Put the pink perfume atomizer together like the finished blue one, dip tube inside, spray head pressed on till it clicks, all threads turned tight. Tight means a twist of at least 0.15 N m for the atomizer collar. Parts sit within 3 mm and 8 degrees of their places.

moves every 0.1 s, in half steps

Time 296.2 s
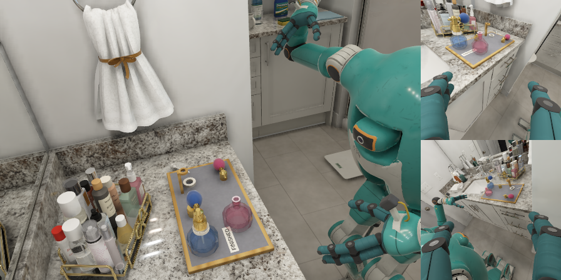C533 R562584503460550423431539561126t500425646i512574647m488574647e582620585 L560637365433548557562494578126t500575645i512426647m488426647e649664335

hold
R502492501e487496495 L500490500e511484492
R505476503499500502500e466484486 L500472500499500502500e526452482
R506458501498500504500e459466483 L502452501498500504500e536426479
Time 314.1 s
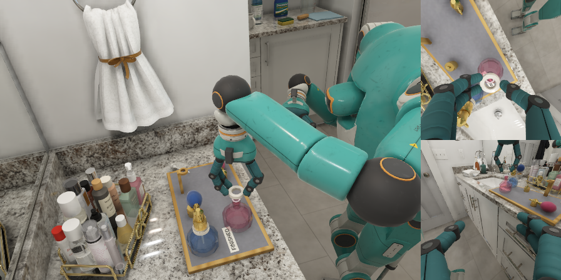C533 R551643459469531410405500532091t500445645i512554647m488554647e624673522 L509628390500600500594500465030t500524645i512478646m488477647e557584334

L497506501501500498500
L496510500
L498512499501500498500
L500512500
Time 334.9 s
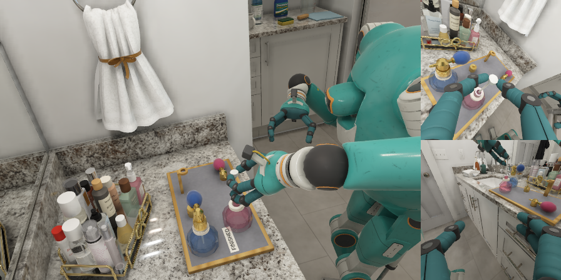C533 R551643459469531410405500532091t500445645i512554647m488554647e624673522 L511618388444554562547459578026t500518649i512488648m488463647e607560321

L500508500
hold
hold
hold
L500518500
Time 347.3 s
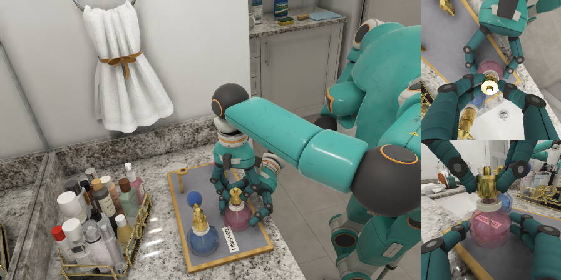C533 R507652393442517420419501559066t500457645i512540647m488540646e590660492 L509633391501600500586500448020t500519645i512482646m488482646e558579335

L500500500500558500500
L500500500500522500500
hold
hold
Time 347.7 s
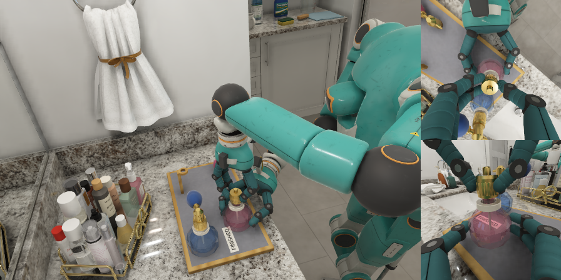C533 R507652393442517420419501559066t500457645i512540647m488540646e590660492 L509633391501600500575500434020t500519645i512482646m488482646e558579334

L500502500500498500500t500490496i500507497m500509497
L500502500500494500500t500496499i500503499m500503499
L500500500500488500500t500501500i500499500m500499500
L499500502500478500500t500502500i500498500m500498500
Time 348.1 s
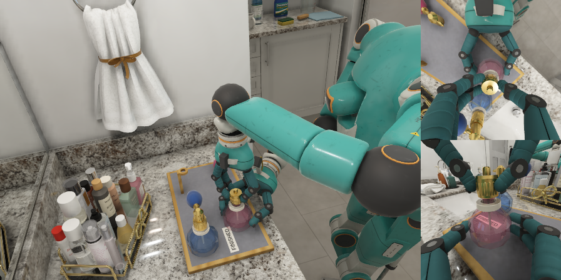C533 R507652393442517420419501559066t500457645i512540647m488540646e590660493 L509633391500600500579500439023t500520646i512481646m488480647e558579334

L499500502500444500500t500503500i500496500m500497500
L499500502500410500500i500497500
L501500503500396500500
L501500503500392500500
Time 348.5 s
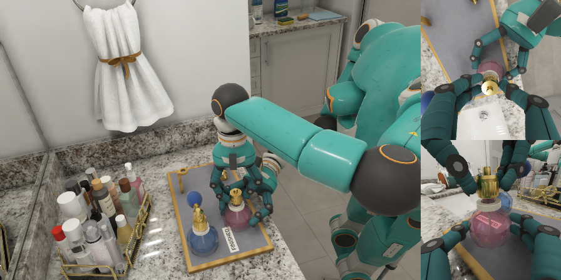C533 R507652393442517420419501559066t500457645i512540647m488540646e590660493 L509633391501600500599499490028t500523646i512479646m488478647e557579335

L499500502500390500500t500501500i500499500e500492500
L497500501502392501500
L499500502502390501500
L500498500500390500500
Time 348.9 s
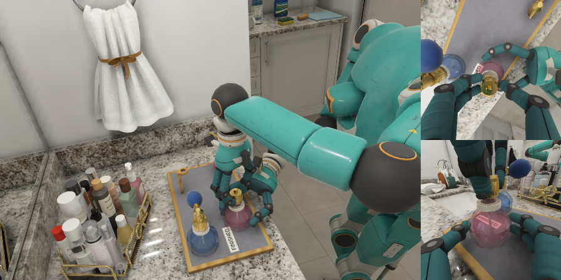C533 R507652393442518420419501559066t500457645i512540647m488540646e590660492 L509633391501600500568500574029t500523646i512478646m488478647e557578335

L498500499500390500500
L497500501500392500500e502492501
L497500501502392501500
L498500499502390501500
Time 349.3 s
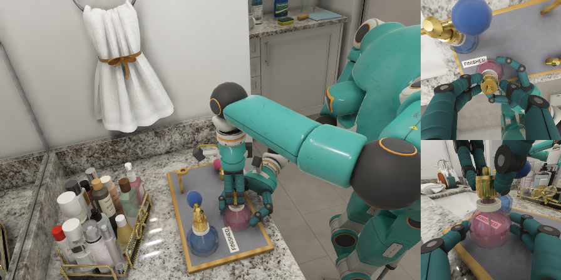C533 R507652393442517420419501559066t500457645i512540647m488540646e590659493 L508632391500600500503500600029t500524646i512478646m488478647e557577335

L501504498501390498500
L500500500500392500500
L498500499500392500500
L498500499500392500500e503488499
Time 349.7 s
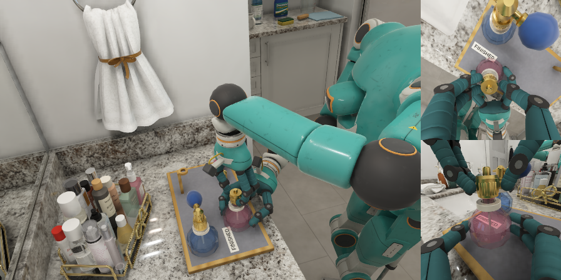C533 R507652393442517420419501559066t500457645i512540647m488540646e590660493 L508633391501600500422501563029t500524646i512478646m488478647e557577335

L499500497500390500500
L501498498500390500500
L501498498500390500500
L501500498500392500500
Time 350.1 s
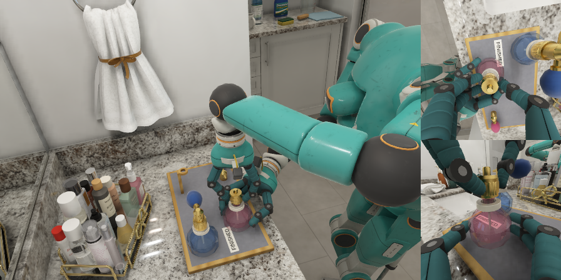C533 R507652393442517420419501559066t500457645i512540647m488540646e590660492 L508633391501600500401501486029t500524646i512478646m488478647e558575335

L501500498500392500500
L501500498500390500500
L501500498502390501500
L503500499502392501500e502492501
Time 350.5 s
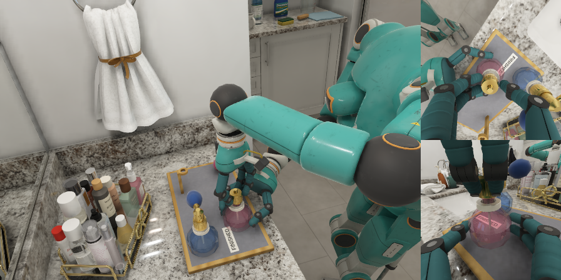C533 R507652393442517420419501559066t500457645i512540647m488540646e590660492 L508633390501600500443501418029t500524646i512478646m488478647e558575335

L502500501500392500500
L502500501500390500500
L502500501500390500500
L502500501500398500500
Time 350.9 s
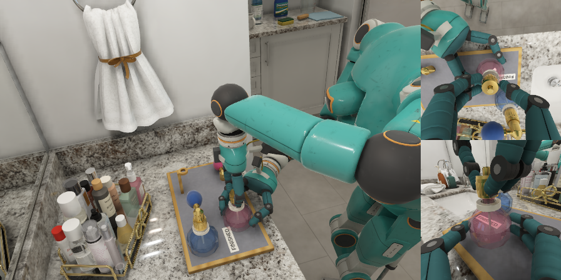C533 R507652393442517420419501559066t500457645i512540647m488540646e590660492 L509633390501600500521499402029t500524646i512478646m488478647e558574335

L500500500502438501500e502492501
L500500500502478501500
hold
hold
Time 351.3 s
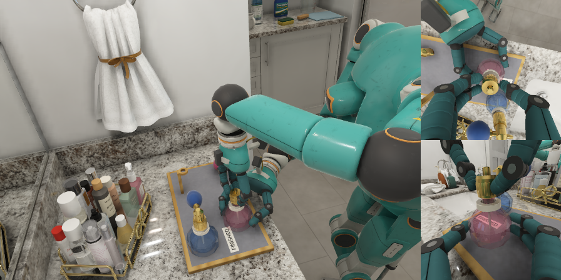C533 R507652393442517420419501559066t500457645i512540647m488540646e590660492 L509633390500600500539500408029t500524646i512478646m488478647e559573335

L500498500500504500500t500495500i500504500m500504500
L501498498500514500500m500505500
L501498498500552500500t500495500i500504500m500505500
L500500500498590499500t500500499i500505500m500501500
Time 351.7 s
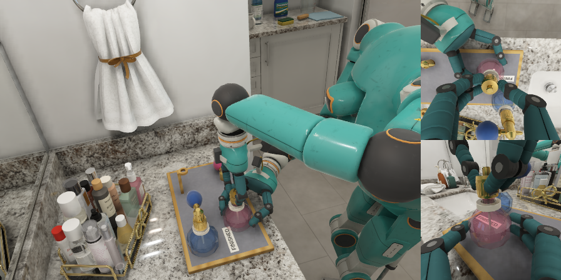C533 R507652393442517420419501559066t500457645i512540647m488540646e590660492 L509632390500600500512500401023t500520646i512481647m488480647e559573335

L498502499498606499500t500496499i500502500m500503499
L498502499500608500500t500490496i500505498m500507497
L498500499500610500500t500485495i500508497m500511497
L500500500500610500500t500488496m500509497e499500502
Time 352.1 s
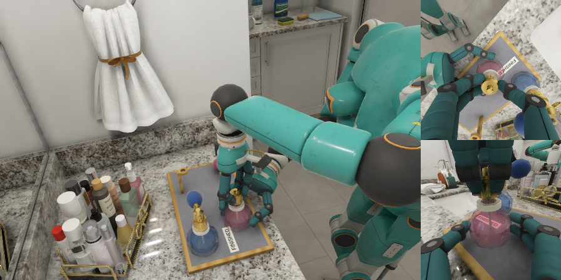C533 R507652393442517420419501559066t500457645i512540647m488540646e590660492 L509633390501600500436501423020t500519645i512482646m488481647e559574335

L499500502500610500500t500490496i500507497
L499500502500610500500
L499502502497610501500i500506498
L499500502499610502500
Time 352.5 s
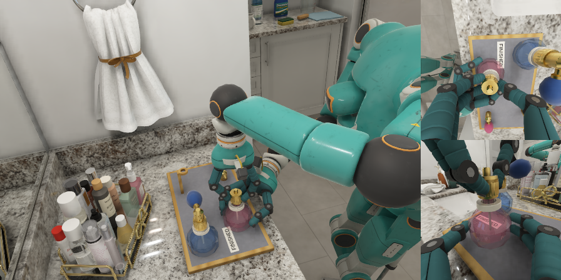C533 R507652393442517420419501559066t500457645i512540646m488540646e590660492 L508633390501600500400501495020t500519645i512482646m488481646e558575335

L501500503500612500500
L499500502500610500500e500496500
L499500502500610500500
L502500501500610500500
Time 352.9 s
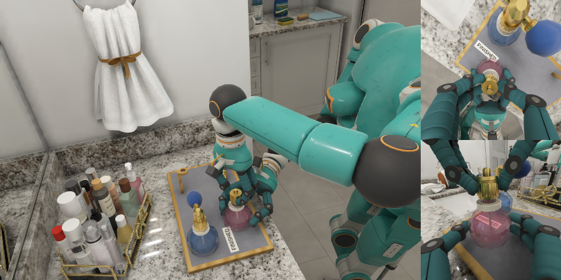C533 R507652393442517420419501559066t500457645i512540646m488540646e590660492 L508633391501600500429500570020t500519645i512482646m488481646e558575335

L502500501499610502500
L502500501499610502500
L502500501498610499500
L502500501498610499500
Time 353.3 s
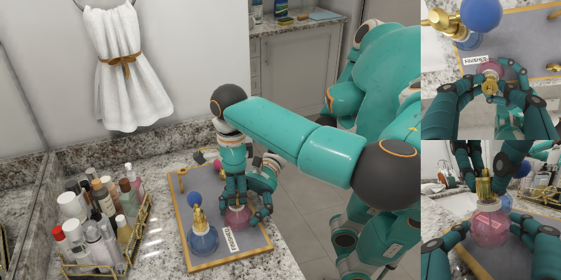C533 R507652393442517421419501559066t500457645i512540646m488540646e590660492 L508633391501600500503500600020t500519645i512482646m488481646e557577335

L502500501500610500500
L503500499500610500500
L503500499500610500500e504498497
L503500499500610500500
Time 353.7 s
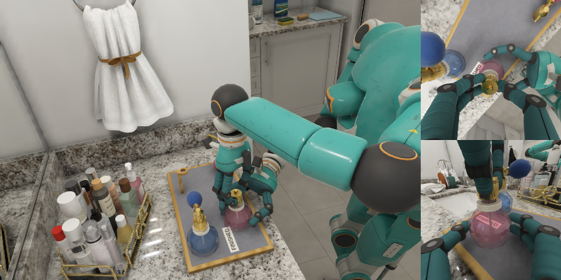C533 R507652393442517421419501559066t500457645i512540646m488540646e590660492 L509633391501600500569500573020t500519645i512482646m488481646e558578335

L503500499500608500500t500488496i500508498m500510497
L501500498500608500500t500490497i500507498m500508498
L501500498498610499500
L501500498498612499500t500489496m500509497
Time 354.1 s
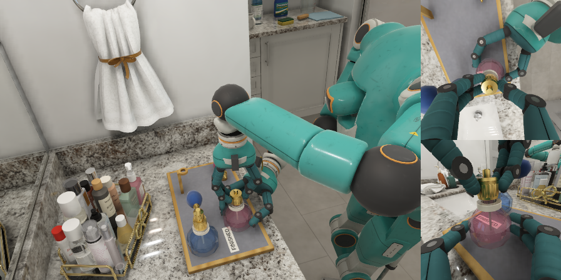C533 R507652393442517421419501559066t500457645i512540646m488540646e590660492 L509633391501600500599499489020t500519645i512482646m488481647e558579335

L501500498500610500500t500490497e500500500
L501500498500602500500t500489496
L501500498500564500500t500490497
L500500500500524500500
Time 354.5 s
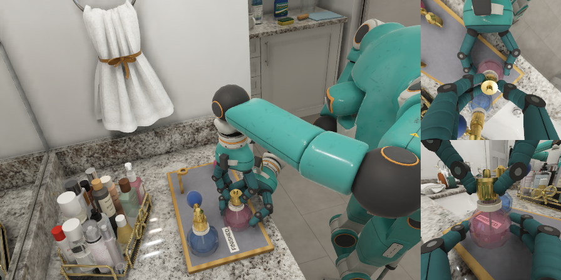C533 R507652393442517420419501559066t500457645i512540646m488540646e590660492 L509633390501600500577500436020t500518645i512482646m488481647e558579334

hold
hold
L500500500500498500500t500493497i500505498m500507498
L500500500500496500500t500497499i500502499m500502499
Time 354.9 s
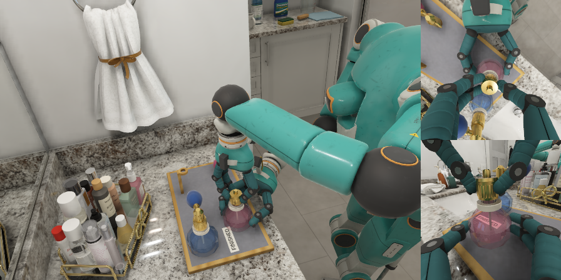C533 R507652393442517420419501559066t500457645i512540646m488540646e590660492 L509633390501600500576500436021t500519645i512482646m488481647e558579334

L500500500500490500500t500501500i500499500m500499500
L500500500500478500500t500502500i500498500m500498500
L500500500500444500500t500503500i500497500m500497500
L499500502500410500500t500503500i500497500
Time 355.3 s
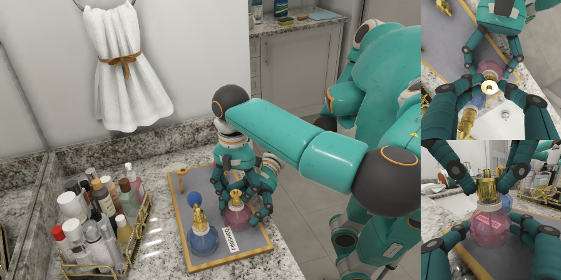C533 R507652393442517420419501559066t500457645i512540646m488540646e590660492 L509633390501600500592499462026t500521646i512479646m488478647e558579334

L499500502500394500500t500502500e499492502
L499500502500392500500t500502500i500499500
L499500502502390501500t500501500
L499500502502390501500
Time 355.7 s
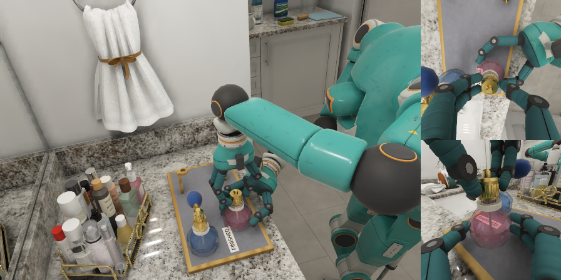C533 R507652393442517420419501559066t500457645i512540646m488540646e590660492 L509633391501600500591499541029t500524646i512478646m488477647e557578335

L500500500500390500500
L499500502500392500500
L497500501500392500500e502488501
L498500499500390500500
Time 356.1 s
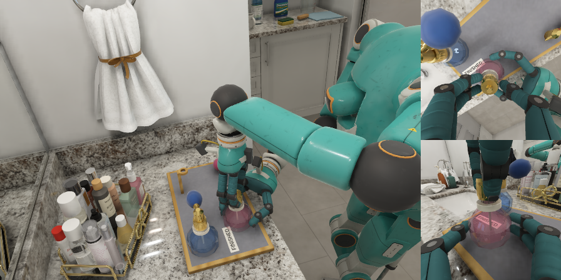C533 R507652393442517420419501559066t500457645i512540646m488540646e590660492 L509633391501600500542500591029t500524646i512478646m488477647e557577335

L498498499500390500500
L500502500502392501500
L498500499502392501500
L499500497500392500500
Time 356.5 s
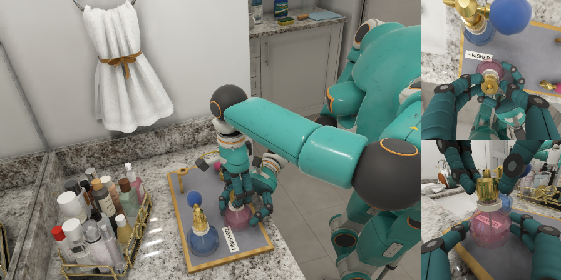C533 R507652393442517420419501559066t500457645i512540646m488540646e590660492 L508633391501600500453500588029t500524646i512478646m488477647e558577335

L499500497500390500500
L500500500500392500500
L500500500500392500500e502490501
L501500498500390500500
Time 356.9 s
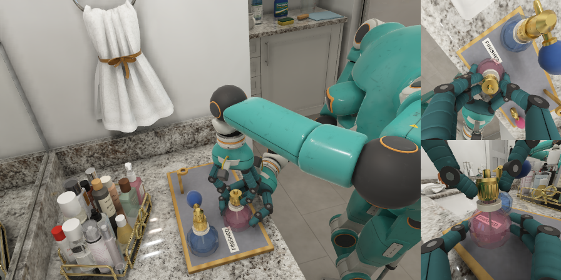C533 R507652393442518420419501559066t500457645i512540646m488540646e590660493 L508633391501600500403501526029t500524646i512478646m488477647e558576335

L499498497500390500500
L501500498500392500500
L501500498500392500500
L503500499502392501500
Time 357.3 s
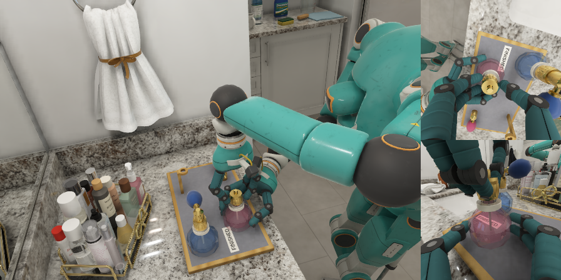C533 R507652393442517420419501559066t500457645i512540646m488540646e590659493 L508633390501600500415501447029t500524646i512478646m488477647e558575335

L503500499502390501500
L503500499500390500500e502490501
L500500500500392500500
L499500502500392500500
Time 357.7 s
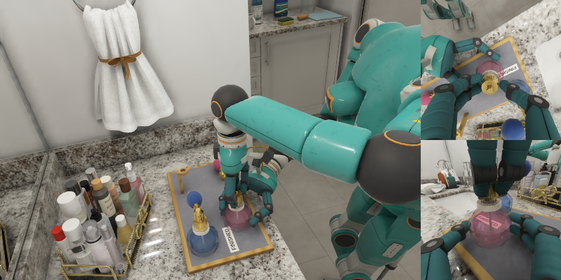C533 R507652393442517420419501559066t500457645i512540646m488540646e590659493 L509633390501600500480500402029t500524646i512478646m488477647e559574335

L502500501500390500500
L502500501502398501500
L502500501502436501500
hold
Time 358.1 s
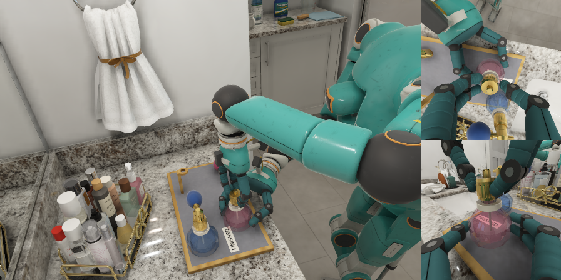C533 R507652393442517420419501559066t500457645i512540646m488540646e590660493 L509633390500600500538500408029t500524646i512478646m488477647e559574335

hold
hold
L500498500500504500500t500494500i500505500m500505500
L500498500500514500500
